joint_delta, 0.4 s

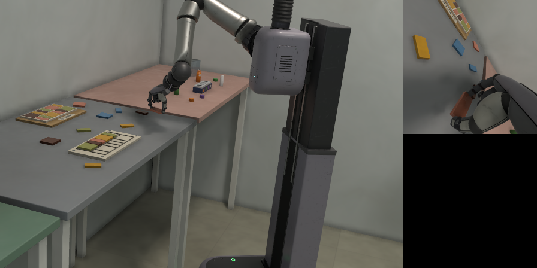R joints 127 28 19 128 60 69 -40, 412 -230 57, -7 -19 -98, 71 -70 8, 28, tips 12 12 105, 12 68 105, 5 37 53, -8 35 48. Torso joints 770. Base. Camera 684 1756 605, -21 -93 -30, -98 19 9

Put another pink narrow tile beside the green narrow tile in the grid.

R498498502498502500500485t501514498i501487498m500500499r500501498 B504502505
